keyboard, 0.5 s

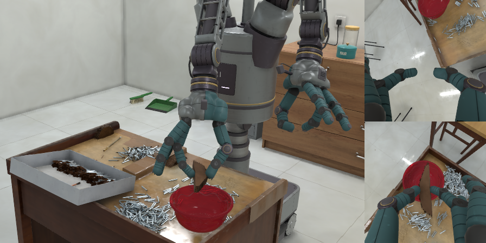R 72 604 1200, -3 86 -51, -100 -1 4, 29, tips 0 -30 232, 37 125 232, 0 27 235, -37 125 232. L 387 532 1354, -17 85 -50, -47 38 80, 45, tips 0 38 208, 37 -164 207, 0 -35 211, -37 -164 207. Camera 757, 1 35 94, 100 -3 0

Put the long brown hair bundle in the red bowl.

R> d19 f5 s25 q1 l1 x15
